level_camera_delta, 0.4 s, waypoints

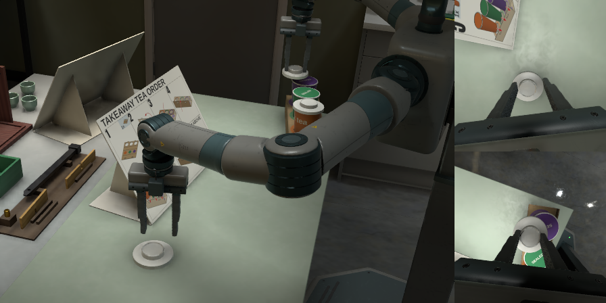R 265 710 1821, 0 100 -1, 100 0 -7, 49. L -119 847 1097, 0 100 1, 100 0 -7, 63. Base. Camera 1712, 2 50 87, 100 -5 0

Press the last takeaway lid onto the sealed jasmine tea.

R499500500500500500499 L485510474499500500501 B500499500
